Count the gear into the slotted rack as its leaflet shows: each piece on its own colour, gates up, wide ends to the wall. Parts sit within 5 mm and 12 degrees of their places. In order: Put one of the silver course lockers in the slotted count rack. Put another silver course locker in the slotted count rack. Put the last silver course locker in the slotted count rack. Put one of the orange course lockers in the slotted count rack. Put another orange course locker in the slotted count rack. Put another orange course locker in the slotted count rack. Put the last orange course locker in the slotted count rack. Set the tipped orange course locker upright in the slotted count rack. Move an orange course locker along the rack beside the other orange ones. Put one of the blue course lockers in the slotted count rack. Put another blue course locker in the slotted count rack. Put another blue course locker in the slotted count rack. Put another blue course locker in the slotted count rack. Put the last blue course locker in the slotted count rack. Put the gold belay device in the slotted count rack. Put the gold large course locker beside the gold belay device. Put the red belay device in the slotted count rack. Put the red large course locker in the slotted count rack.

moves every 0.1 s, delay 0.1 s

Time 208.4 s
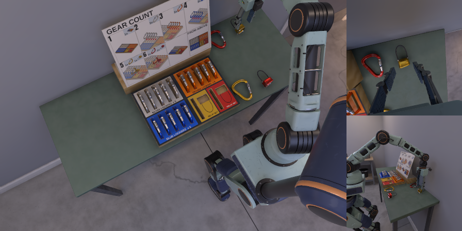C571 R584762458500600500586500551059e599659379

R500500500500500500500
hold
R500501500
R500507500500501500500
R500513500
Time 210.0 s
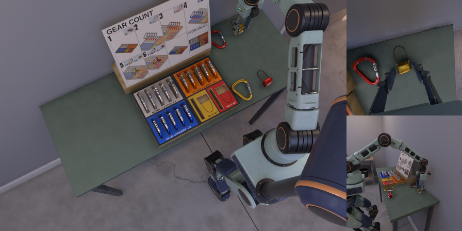C571 R583772458500600500587500549052e598662382

hold
hold
R500500500500500500494
hold
hold
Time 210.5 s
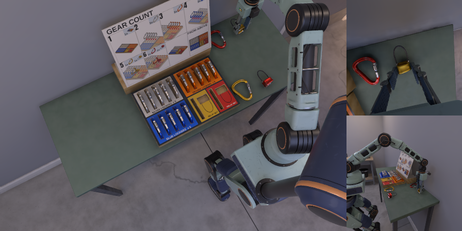C571 R583772458500600500587500549044e598662382

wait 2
R500494500
R500487500500499500500
R497476495500495500500
R494469488499489500500
R488468477499478500500
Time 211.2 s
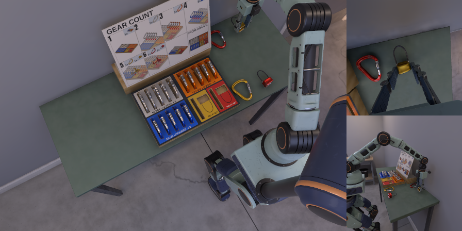C571 R583767458500600500585500552044e598659380

R483472468500469500500
R479478462500464500500e507473474
R478484460499461500500e507477476
R479490460498460500500
R478493460498461500500
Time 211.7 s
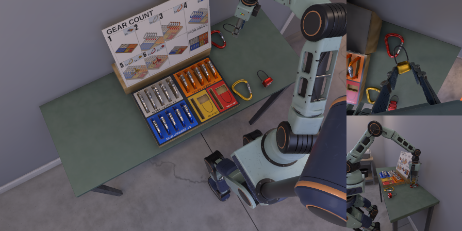C571 R574753440500600501542499591044e601645366

R478495460499461501500
R478496460499461501500
R479497459499461500500
R479499460499461500500
R479500460499461500500
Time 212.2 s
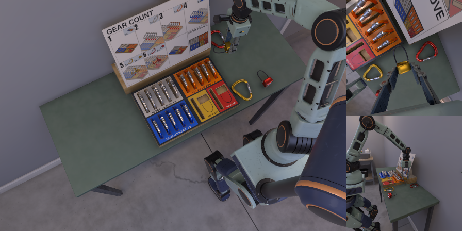C571 R562751418500600500469500595044e602636354

R479500461499462501500
R478500460499461501500
R478501459500460501500
R478502459500461500500
R479503460499462500500
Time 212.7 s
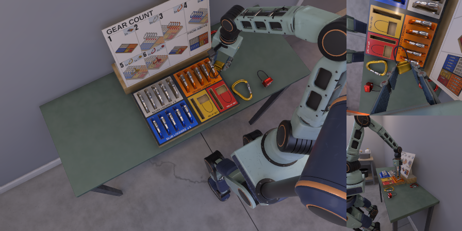C571 R550751396500600500412500548044e601631345

R479504461499461500500
R479506461499462501500
R480508464499465501500
R483511469499470500500
R487513476499477500500
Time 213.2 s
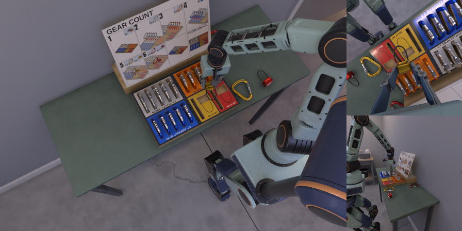C571 R538754374500600500402500478044e599630342

R491515483499484501500
R496514491499491501500
R498510497
R500505499
hold
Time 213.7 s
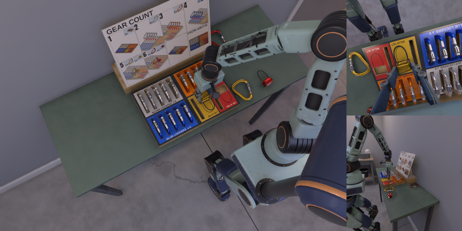C571 R534761367500600499412500453044e596632347

R500500500
hold
hold
hold
R500504501501500500500
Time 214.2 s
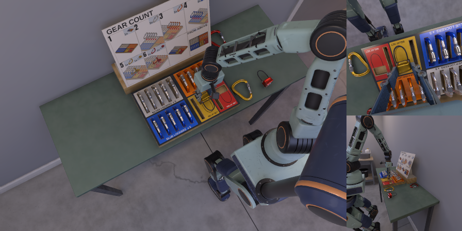C571 R534762366500600499412500453044e596632348

R499508502501500499500
R499511502
R499511502
R500509501
R500507500
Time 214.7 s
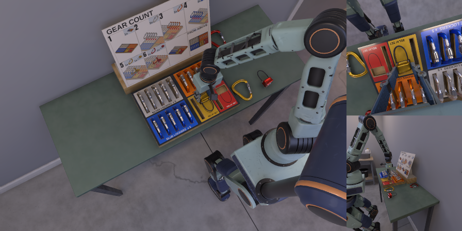C571 R534766367501600500412501453044e593634351

hold
hold
hold
R500500500500500500510
R500500500500500500507
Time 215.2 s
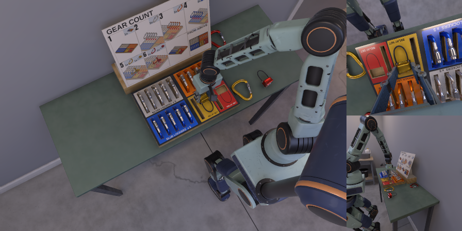C571 R534768367501600500412501453044e592635352

hold
hold
R500499500
R500493500
R500487500
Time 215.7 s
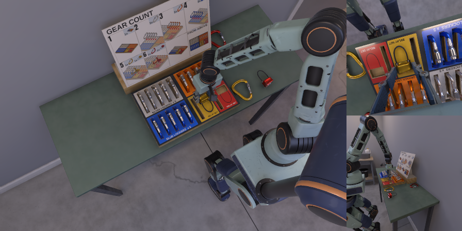C571 R534768367501600500412501453051e593635352

R500482500
R501480500500501500500
R506484503497505501500
R513492507493512502476
R522500512487521504500e527506512
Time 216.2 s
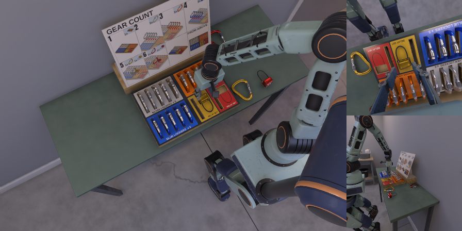C571 R535759368500600499410500456051e597631346

R529504514483528506500e536510519
R535505517481532507500
R536506518480534507500
R537506518479536507500
R537506519479536507500
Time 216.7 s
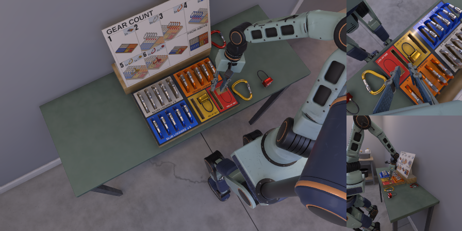C571 R551760376481594473402483510027e617637354

R536506519480535507500
R536506519480534507500
R535506518481533507500
R531506516482530506500
R525507513485525505500
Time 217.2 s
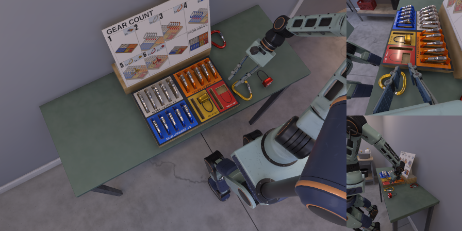C571 R571763386445576464434488574027e642650358

R519509511489519503500
R511511506494511502500
R504510502498504501500
R501506501
R500502501500500499500
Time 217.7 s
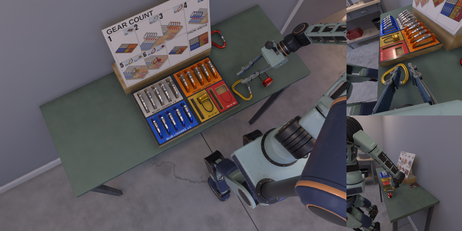C571 R580768391430565470460499592027e653658358

R500500500
hold
R500500500
R499504500
R499509500
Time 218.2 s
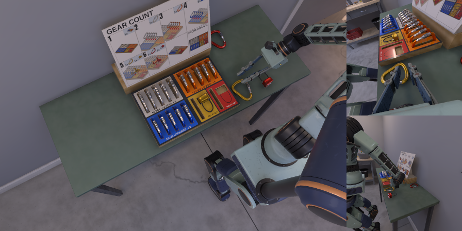C571 R580769391431566470460500592027e653658358

R499513500
R499515500500501500500
R499513500
R500509499
R500504500
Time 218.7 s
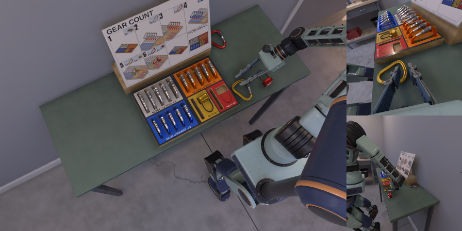C571 R579775391431566471461500592027e654663361

R500501500
hold
R500500500500500500473
hold
hold
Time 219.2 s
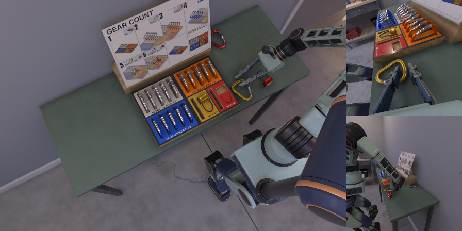C571 R579776391431566471461500592025e654663362

hold
hold
hold
hold
hold
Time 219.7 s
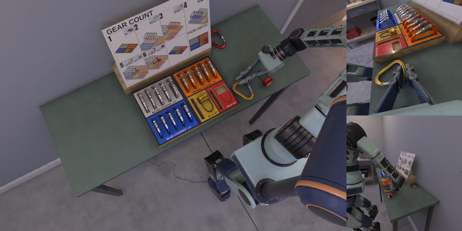C571 R579776391431566471461500592010e654663362

Re492495503
R500500499e482489506
Re475487508
Re473487509
Re473488509
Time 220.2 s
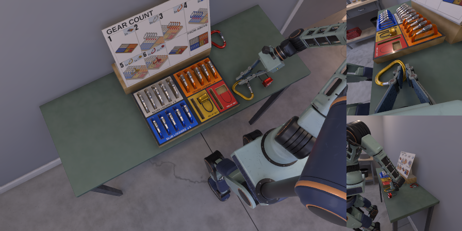C571 R579776391430566471461499592010e648660364

Re472490509
Re471491508
R500496500
R500490500
R500478499500500499500
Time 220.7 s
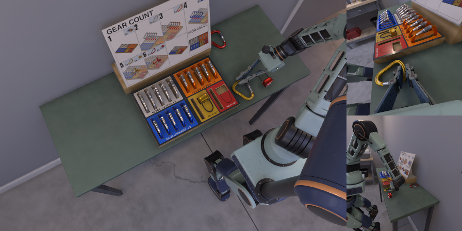C571 R579775391430566471461499592010e635654367

R497464498501500498500
R490455495504501494500
R481451491507502489500
R472457486511502484500
R468469484513502480500
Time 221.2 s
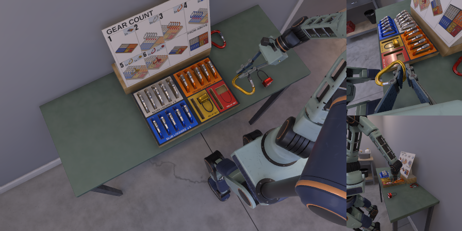C571 R573754388439577479463496593010e623636350

R465479483515503479500
R464486482515504478500
R466492483514504480500
R470496486513503483500
R473498487512503484500
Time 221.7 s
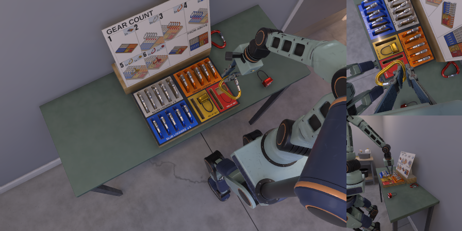C571 R554745378474596506465485592010e599623313

R474499487511503485500
R474500488511503486500
R475501488510503486500
R474501488511503485500e493504551
R471502488512503484500e478512566
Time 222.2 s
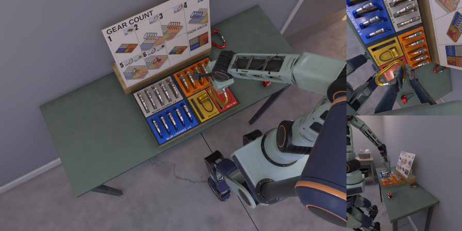C571 R540745371504596527463476590010e595623312

R469504488513503483500e457522567
R468506487514504482500e438533558
R469509486515503483500
R474514487513502485500
R481518490509502489500e443534506
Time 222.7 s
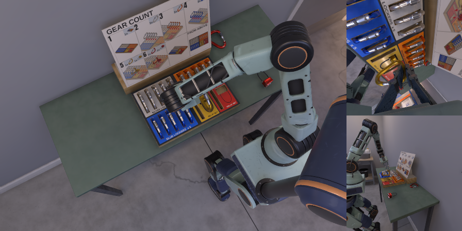C571 R524748364536580548459467585010e570636343

R490516495505501494500
R497512498
R501506499
hold
R500500500
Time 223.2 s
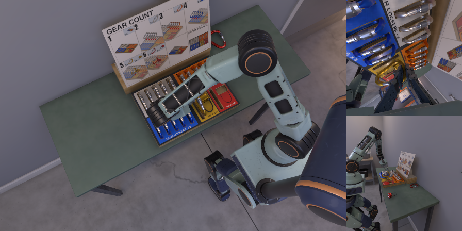C571 R520755362543573553458464583010e554647345

R500500500500500499500
hold
hold
R500504500501501501500
R499508500502501502500
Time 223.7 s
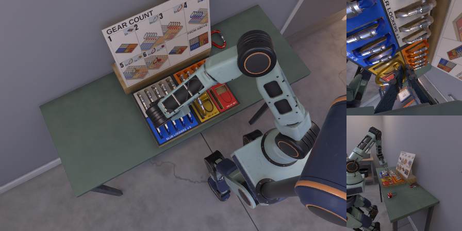C571 R520755362543573553458464583010e553647345

R499511500502500501500
R499511500
R500512500
R500512499
R500510499
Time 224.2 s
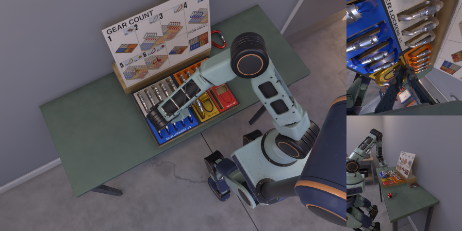C571 R519761362542572555458462583010e550650345

R500508500
R500504500
hold
R501500499
hold
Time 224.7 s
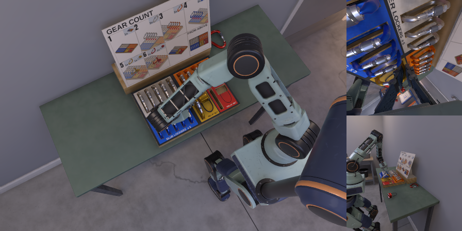C571 R519764361542572555458462583010e548652346

R500500499
hold
hold
hold
R500501499
hold
hold
R500500500
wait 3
R500500500500500500511
hold
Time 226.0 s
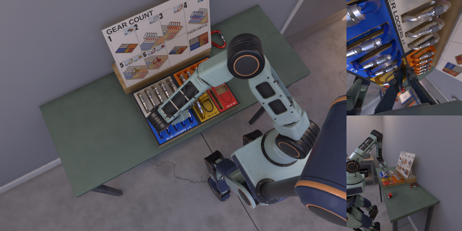C571 R520764361542572555458462583010e548652346

hold
hold
hold
hold
R496496497
R491491493500500500539
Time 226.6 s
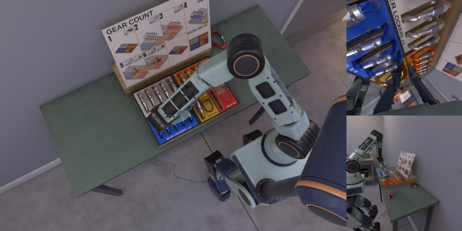C571 R520764361542572555458462583021e548652346

R488484491
R489479491501501500500
R499475496500503502500
R511474502499506504500
R530475510498512507500
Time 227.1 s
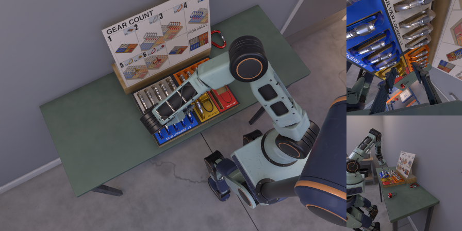C571 R515755357542573554460461583060e550648342

R545480515497517510500
R556486518497521513500
R561491518496524514500
R562494518496524514500
R562496519496524514500
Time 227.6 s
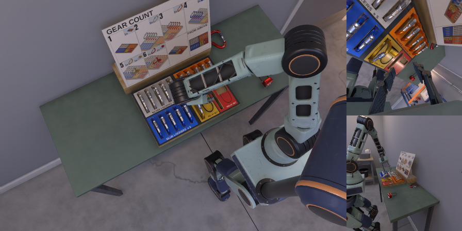C571 R540745365541584536498462592060e579630335

R563498519496525514500
R561500519496525514500
R561502519496524514500
R562504519496524514500
R561508519497524514500
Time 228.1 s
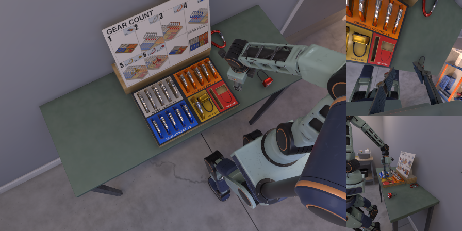C571 R574745376526596513549476584060e597623313

R559512518497523514500
R552517516497520512500
R544522514498517509500
R530526509499512505500
R516526504499506503500
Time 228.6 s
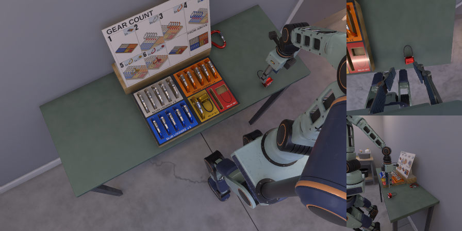C571 R604753385503600501582497557060e603624320

R506521501500502501500
R501514501
R499507500500500499500
hold
R500500500
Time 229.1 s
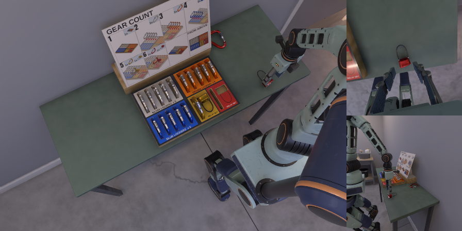C571 R609762387500600500585500552060e606626330

hold
R500501500
R500507501
R500513501500501500500
R500518501
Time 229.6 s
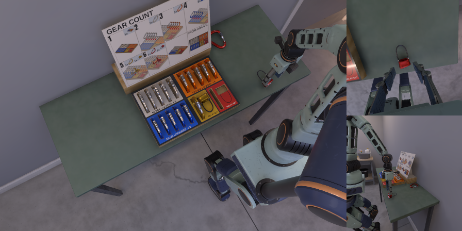C571 R609764387500600500585500552060e607626331

R501520501501501500500e508506518
R501517501
R500511500
R499506499
hold
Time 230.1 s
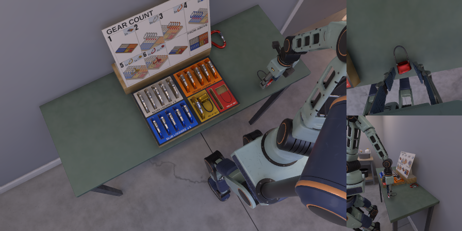C571 R609773387500600500586500551060e609629340

hold
R500500500500500500480
hold
hold
hold
hold
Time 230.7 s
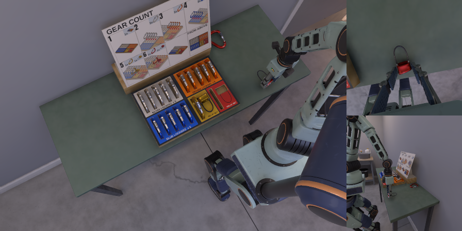C571 R609773387500600500586500551044e609629340

R500500500500500500493
hold
hold
R498495500500497500500
R495491499500492500500
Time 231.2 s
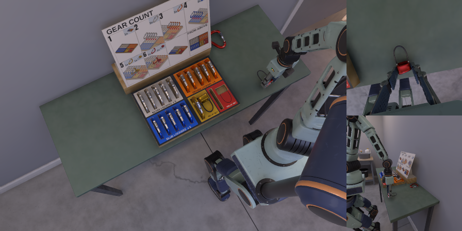C571 R609773387500600500586500551044e609629340

R488489498500481500500
R482489497500470500500
R478491496499463500500
R475493496499460501500
R475494496500459501500
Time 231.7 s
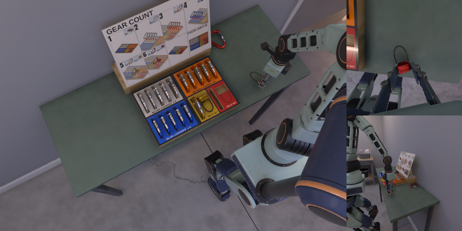C571 R602768386501600500556499583044e607627335

R475494495500459501500
R475495495500459501500
R475495496500459501500
R475495496500458501500
R475495496500458501500
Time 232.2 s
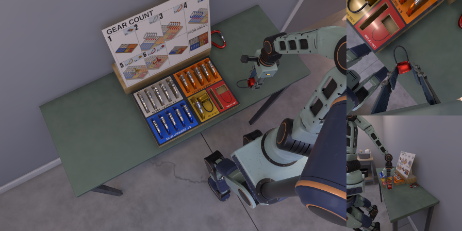C571 R587765383500600500481500598044e605626332

R475495496500459500500
R474494496500459500500
R474495495499459501500
R475495495499459501500
R475495496500459501500
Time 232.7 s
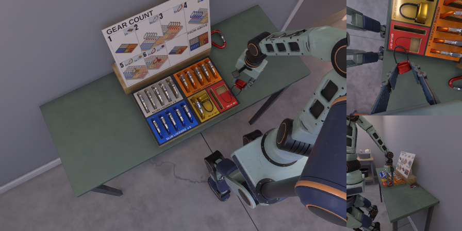C571 R573762381500600500416500554044e604626332

R475495496500459501500
R475496496500459501500
R476497496500461501500
R479499496500466500500
R484502497500473500500
